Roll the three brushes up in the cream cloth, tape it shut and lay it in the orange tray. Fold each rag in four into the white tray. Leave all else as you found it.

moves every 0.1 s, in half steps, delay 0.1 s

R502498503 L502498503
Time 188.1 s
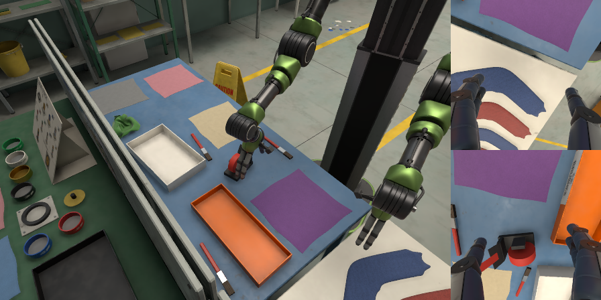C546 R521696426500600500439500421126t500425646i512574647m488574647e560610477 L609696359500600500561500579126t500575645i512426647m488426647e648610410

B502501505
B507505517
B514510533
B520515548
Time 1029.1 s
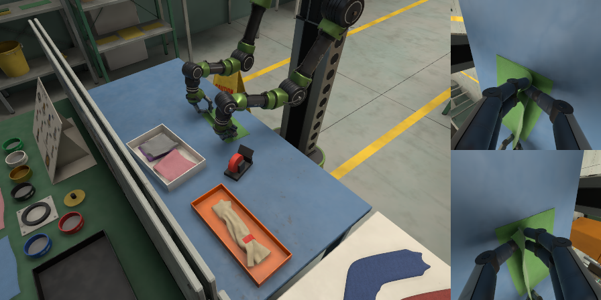C546 R474725543551585511575450543000t500491646i512505646m488503647e520688603 L502725496529586543431550447000t500505646i512497647m488497647e574684521

R501496502t500498500i500504500m500507500 L500494500t500504500i500495500m500495500
R500494500t500489501i500512501m500514500 L500494500t500513500i500487500m500487500
R500494500t500495501i500505501m500506501 L500492500t500504500i500495500m500495500
R499492498t500491500i500509500m500509500 L499492498t500510500i500489500m500489500
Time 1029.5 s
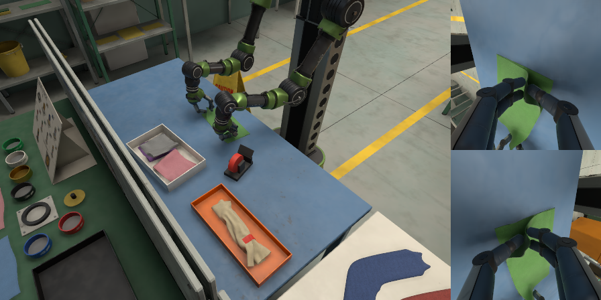C546 R474724543551585511575450543007t500487645i512511646m488511646e520688603 L502724496529586543431550447004t500511645i512490647m488490647e573684521

R499492498t500497500i500503500m500503500 L496492498t500503500i500496500m500496500
R495492496t500492500i500508500m500507500 L494492494t500509500i500491500m500491500
R491492494t500497500i500503500m500503500 L491490494t500504500i500496500m500496500
R484488489t500493500i500507500m500507500 L484488489t500508500i500492500m500493500
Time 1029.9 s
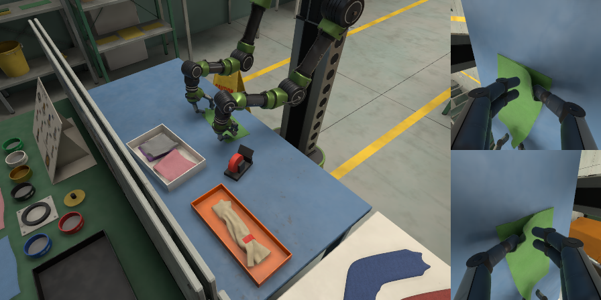C546 R474723543551585511575450543022t500480646i512519647m488519647e519687603 L501723495529586543431550447021t500520645i512482647m488481647e572683520

R477484486 L480486487t500505500i500495500m500495500
R473478484 L474480486
R473474484 L473474484
R475466487 L475466487
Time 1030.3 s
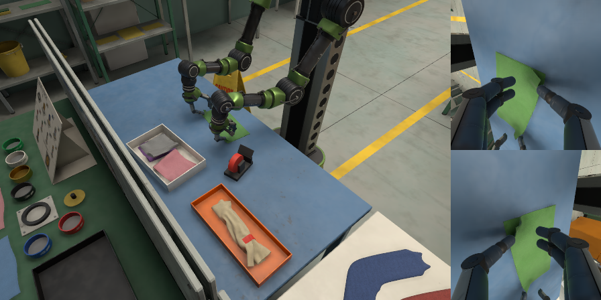C546 R471721541551585511575450543034t500474646i512524647m488525647e516685600 L499721493529586543431550447034t500526645i512475647m488475647e569681518

R480462491 L481460488
R487468494 L489468493
hold
hold
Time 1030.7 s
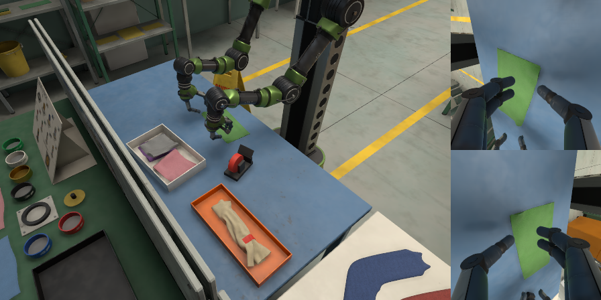C546 R466715539551585511575450543036t500473646i512526647m488526647e512682597 L494715491529586543431550447036t500527645i512474647m488474647e565678516

hold
hold
R502496503499500503500 L502498503498496501500t500501500i500499500m500499500
R504494507498500504500i500501500m500501500 L503496508497494502500t500503500i500497500m500497500
R506488513495498508500 L506496513492488503500
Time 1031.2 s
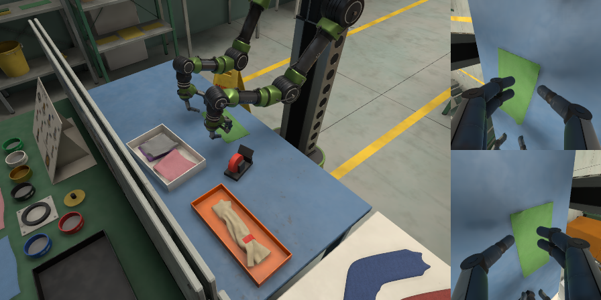C546 R466715538551585511575450543036t500473646i512526647m488526647e512682597 L494715491529586543431550447036t500527645i512474647m488474647e565677516

R507484519495496510500t500499500 L507494519489484505500t500504500i500496500m500496500
R506480525492496514500 L508492523483478506500t500503500i500496500m500496500
R508476528492494517500i500501500m500501500 L508490528481474507500t500504500i500496500m500496500
R508474528490494518500 L509490530479472508500t500504500i500495500m500496500
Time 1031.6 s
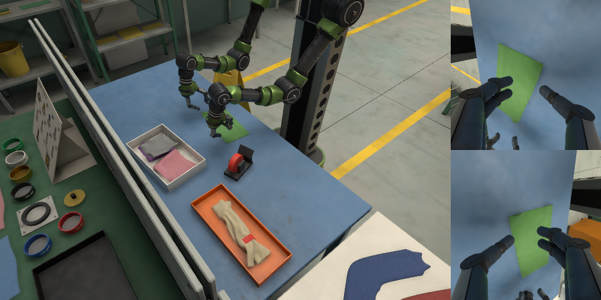C546 R466713540547588509577455545037t500473646i512526647m488526647e515684599 L494714493524588541434546440043t500531645i512471647m488471647e568680519

R509474530490494521500t500499500i500501500m500501500 L509492530479472508500t500504500m500496500
R509476530488496519500 L508492531479472508500t500505500i500495500m500495500
R511478529490496518500t500498500i500501500m500501500 L506494532481472507500
R513482527490496518500m500501500 L507496533483472506500t500505500i500494500m500494500
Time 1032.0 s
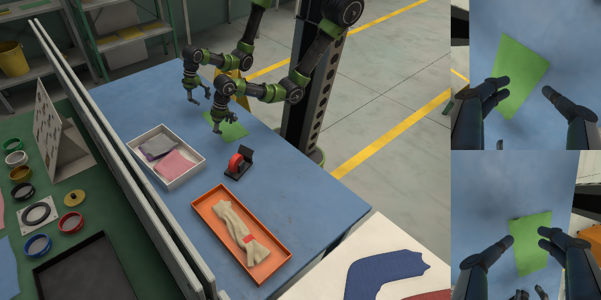C546 R467708546535594504580468551039t500472646i512527647m488527647e520688605 L495713498512594531445533423053t500536645i512466647m488466647e573685525

R515484528490496518500i500502500m500502500 L505498535484470505500i500496500m500496500
R518488529490498518500 L505500535485470502500t500506500i500494500m500494500
R520490528490500518500t500499500i500502500 L505502537484472501500t500504500i500496500m500496500
R520492528488500519500m500501500 L503504538486472500500t500506500i500494500m500494500
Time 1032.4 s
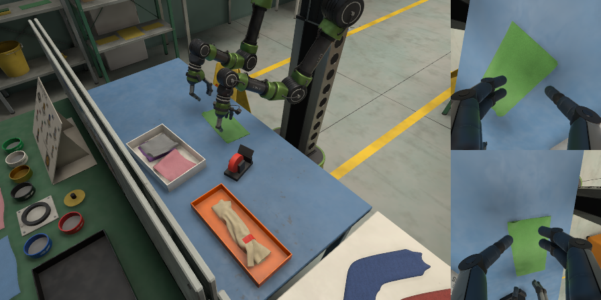C546 R469706550526597500582479554041t500470646i512528647m488528647e526691610 L496712503505597524457524413062t500540645i512461647m488461647e576687530

R522494527488500519500t500498500m500501500 L501504539487472499500i500496500m500496500
R522496527488500519500i500501500m500501500 L500504538487470499500t500506500i500494500m500494500
R522496527487502517500i500502500m500502500 L502506537487472499500t500504500i500496500m500496500
R523496526487502517500 L502506537487472499500t500506500i500493500m500493500
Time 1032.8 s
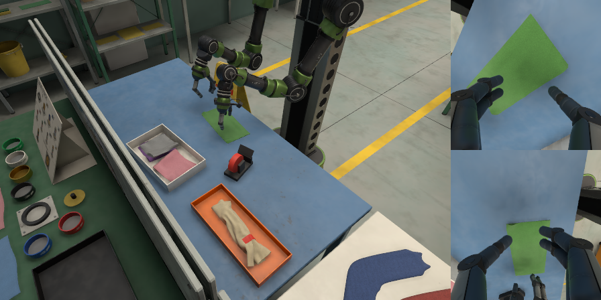C546 R472705555513599492583493555044t500469646i512530647m488530647e534694618 L496713510502599516474516405075t500546645i512455647m488455647e577688535

R524496527488502519500t500499500 L502508537487472499500t500504500i500496500m500496500
R527498528488502519500m500501500 L502510537488472500500t500507500i500493500m500493500
R528500530487502520500t500498500i500502500m500502500 L501512535490472499500t500504500i500496500m500496500
R533502529485502521500 L501516532490472499500t500506500i500494500m500494500
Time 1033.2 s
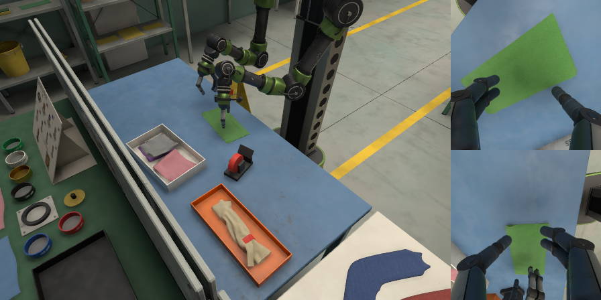C546 R475704559502599485584506554046t500468646i512531647m488531647e543696626 L495715516500600508491508401086t500552645i512449647m488449647e577689538

R536506531484502524500t500497500i500503500m500503500 L499520529492474498500
R542510533484504527500 L500528526493476500500t500506500i500494500m500494500
R546514535482504528500t500497500i500503500m500503500 L501532523494478499500
R545514533484504527500 L501532521496478500500t500505500i500495500m500495500
